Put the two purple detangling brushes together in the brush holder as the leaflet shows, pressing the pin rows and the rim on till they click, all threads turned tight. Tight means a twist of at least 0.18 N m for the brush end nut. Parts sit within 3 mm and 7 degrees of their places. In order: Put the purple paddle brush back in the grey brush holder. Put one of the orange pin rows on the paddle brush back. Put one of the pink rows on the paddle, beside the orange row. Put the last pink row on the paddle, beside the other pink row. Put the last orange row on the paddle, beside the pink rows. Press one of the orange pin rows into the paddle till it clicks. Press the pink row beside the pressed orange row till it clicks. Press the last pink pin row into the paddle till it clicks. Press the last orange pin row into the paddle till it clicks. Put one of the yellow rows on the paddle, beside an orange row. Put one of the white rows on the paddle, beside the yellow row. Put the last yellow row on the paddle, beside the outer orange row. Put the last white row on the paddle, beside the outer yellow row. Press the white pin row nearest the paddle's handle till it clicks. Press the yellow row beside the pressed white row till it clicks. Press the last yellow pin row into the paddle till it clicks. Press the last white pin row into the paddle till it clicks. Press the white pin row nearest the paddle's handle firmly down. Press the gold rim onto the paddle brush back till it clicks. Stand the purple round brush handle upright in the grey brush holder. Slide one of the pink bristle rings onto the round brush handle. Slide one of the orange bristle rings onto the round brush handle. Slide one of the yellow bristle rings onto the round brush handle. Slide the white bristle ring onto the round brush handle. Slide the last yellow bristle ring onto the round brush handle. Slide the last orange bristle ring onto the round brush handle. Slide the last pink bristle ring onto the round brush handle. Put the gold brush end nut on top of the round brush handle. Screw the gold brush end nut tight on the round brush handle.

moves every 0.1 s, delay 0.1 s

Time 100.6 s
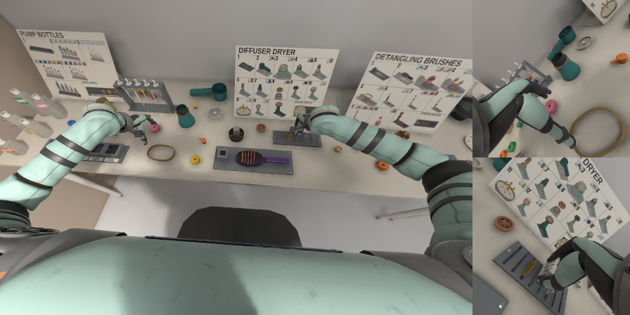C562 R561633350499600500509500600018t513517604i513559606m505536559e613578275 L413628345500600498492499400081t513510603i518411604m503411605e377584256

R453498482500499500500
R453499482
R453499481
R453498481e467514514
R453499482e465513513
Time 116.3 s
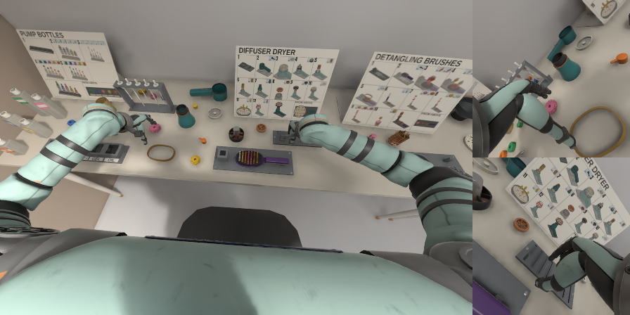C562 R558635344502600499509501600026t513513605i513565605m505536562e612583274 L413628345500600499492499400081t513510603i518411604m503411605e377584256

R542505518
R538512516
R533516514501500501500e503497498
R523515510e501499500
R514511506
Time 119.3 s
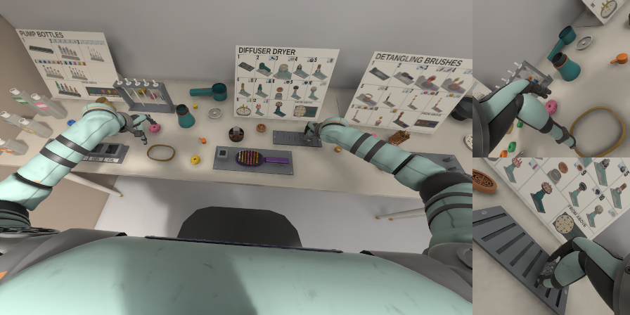C562 R581651354500600500509500600018t513518605i513561605m505537563e615583270 L413628345500600499492499400081t513510603i518411604m503411605e377584256

Rt500503499i500498499m500500499
Rm500500498
Rt500505499i500495499m500500497
hold
Rm500500498
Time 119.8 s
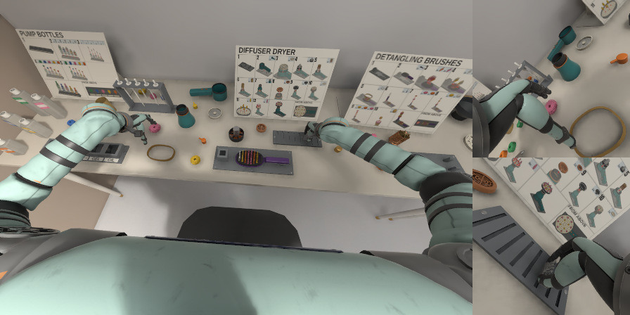C562 R581651354500600500509500600017t513519604i512560605m505537560e615583270 L413628345500600499492499400081t513510603i518411604m503411605e377584256

R500498499i501496500
R500492499
R499485499
R493480495
R484478491t500502500i500498500
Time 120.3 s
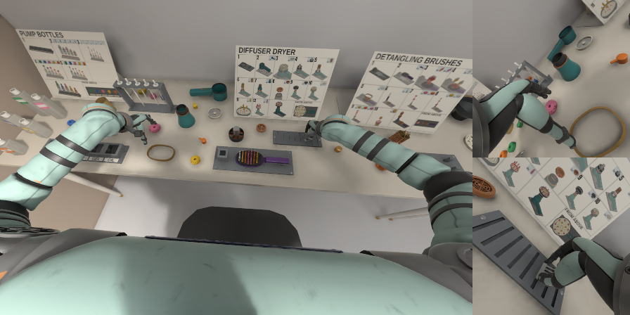C562 R580646354500600500509500600012t513523604i513557605m505537559e616581270 L413628345500600499492499400081t513510603i518411604m503411605e377584256

R472482485t500500501i499499500m500500504
R461489480t500503500i500497500
R456494477t500504500i500496500
R461496480t500505500e488511506
R479498490t500504500i500496500
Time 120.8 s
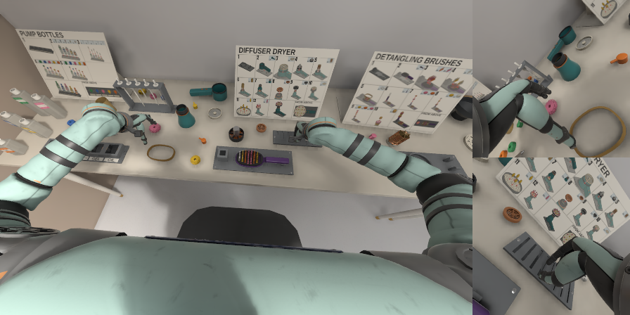C562 R562640345500600500509500600006t513526604i513553605m505536562e614584270 L413628345500600499492499400081t513510603i518411604m503411605e377584256

R495499497t500504500i500496500
Rt500504500i500496500
Rt500504500i501496500
Rt500504500i501496500
Rt500504500i501496500
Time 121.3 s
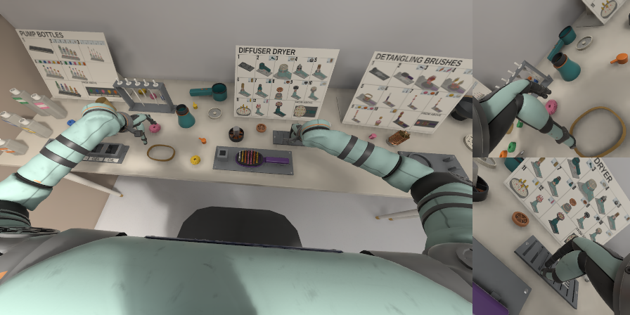C562 R559640343500600500509500600000t513532605i514548605m505537563e612585271 L413628345500600499492499400081t513510603i518411604m503411605e377584256

Rt500502500i500499501
Rt499491502i498511502
Rt499475503i498528502
Rt500464500i499537498
hold
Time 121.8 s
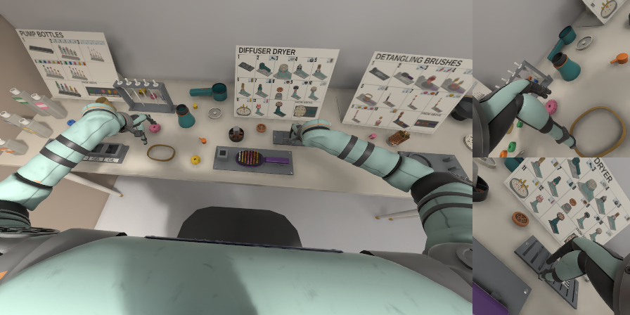C562 R559640343500600500509500600028t512513607i512571608m505537563e613585271 L413628345500600499492499400081t513510603i518411604m503411605e377584256

Rt501476496
Rt500486497i500510497
hold
hold
R500492499
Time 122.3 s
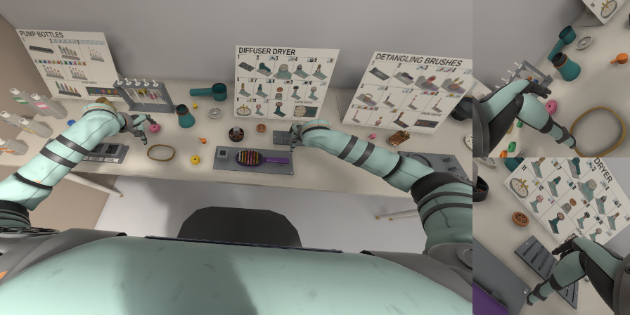C562 R559640343500600500509500600058t513490603i512585605m505537563e613585271 L413628345500600499492499400081t513510603i518411604m503411605e377584256

R500484499
R500474499
R501468499
R501472499
R500481499
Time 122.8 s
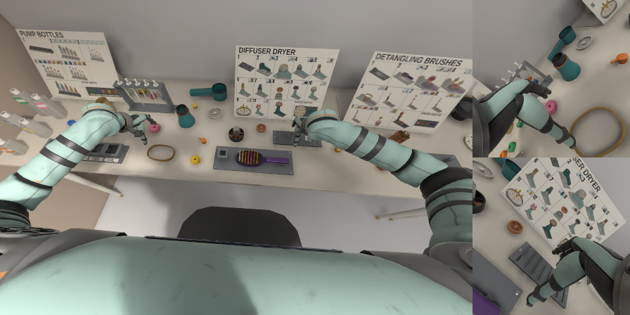C562 R559628343500600500509500600059t513489603i512586605m505537563e615581272 L413628345500600499492499400081t513510603i518411604m503411605e377584256

R500489499
hold
hold
hold
R500502499 L500501499
R500509499e497519498 L500509499e496501504
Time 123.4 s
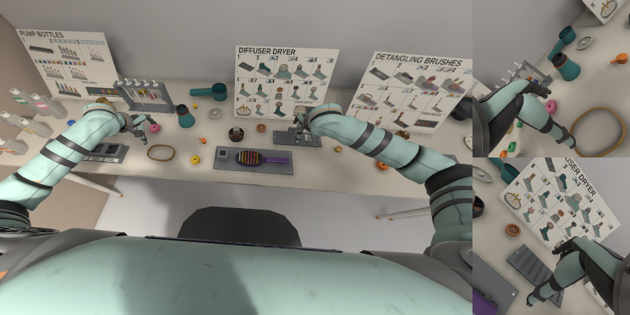C562 R559625343500600500509500600059t513489603i512586605m505537563e615578273 L413628345500600499492499400081t513510603i518411604m503411605e377584256

R500518499e496534497 L501517499e492504506
R501524499e496540497 L501522499499500500500e493509506
R501523500500500500500e495539497 L500523500e494510505
R500521500e495537497 L500521499e494510505
R500516499e496534499 L500515499501500500500e493507505
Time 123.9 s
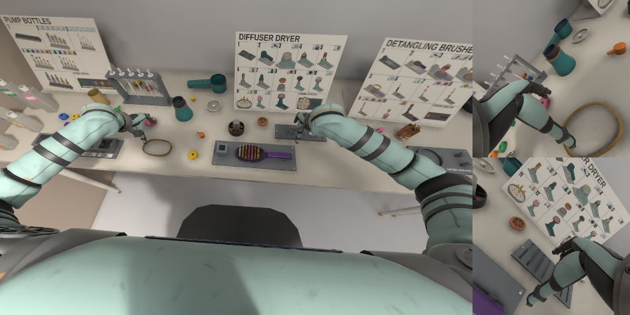C564 R558626339500600499509501600059t513489603i512586605m505537563e613585267 L412629341500600497492497400081t513510603i518411604m503411605e374578254

R500506498e497528500 L500506498e493501505
R501499498501500500500e497516499 Le496497503
hold
L501498499
hold
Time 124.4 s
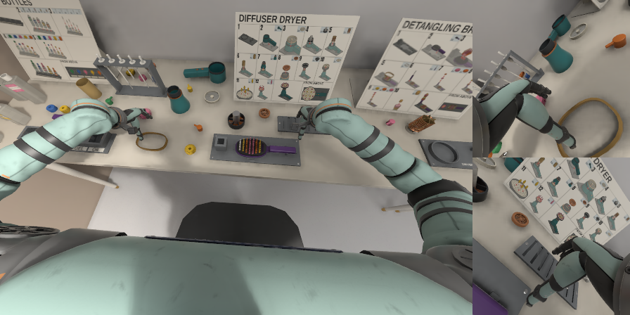C566 R558622336500600500509500600059t513489603i512586605m505537563e612589263 L412625337500600498492498400081t513510603i518411604m503411605e371570252

hold
R500500500500497500500t500505501i500495499
R500499500500494500500t500509500i500489492
R500499499500490499500t500512495i500488490
R501499499500486499500t500513488i501489487
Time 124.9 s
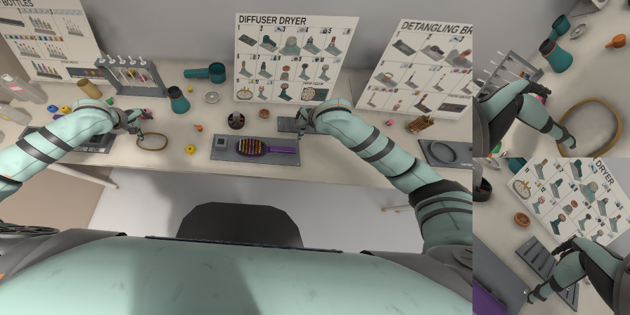C566 R558623336500600500504500600051t513494604i512579604m505537563e612589263 L412626337500600498492498400081t513510603i518411604m503411605e371571252

R504499499500483500500t500512487i500495493
R507499499500482500500t500509491i500496496
R510500498500482501500t500504496i500497499
R512499498500482501500t500501500i500501500
R513499498500483500500t500503499i500496499m500500499
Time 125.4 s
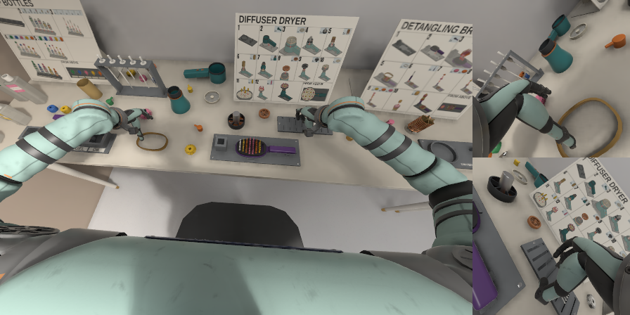C566 R560623336501600500473500596028t513511591i513568592m505537563e618583260 L412626337500600498492498400081t513510603i518411604m503411605e371571252

R514499498500483500500t500502500i500499500m499500500 L500498499
R514499498500482500500
R514499498500482500500
R514499498499482500500
R514499498500482500500m501500500
